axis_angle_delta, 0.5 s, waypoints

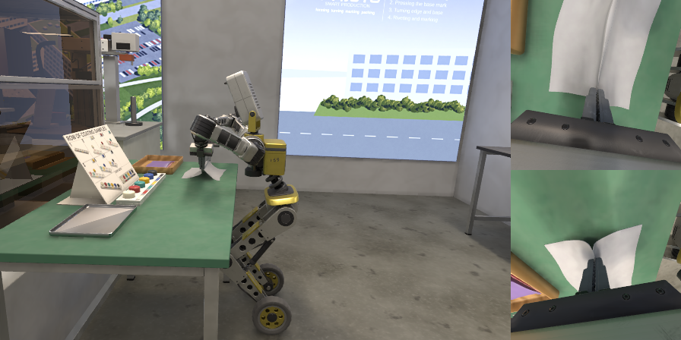R 287 -161 64, 2 29 -96, -100 6 0, 2. L 300 45 64, -1 -30 -95, -100 6 -1, 2. Base. Camera 101 1837 460, -4 -97 -22, -100 3 5

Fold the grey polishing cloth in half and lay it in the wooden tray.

right position: 1.3 -1.2 8.4; rotation: -0.66 -0.19 0.72 0.3; gripper: 0.3
left position: 1.1 -1.2 8.4; rotation: 0.54 -0.55 0.63 0.3; gripper: 0.4
base: 0.0 0.0 0.0
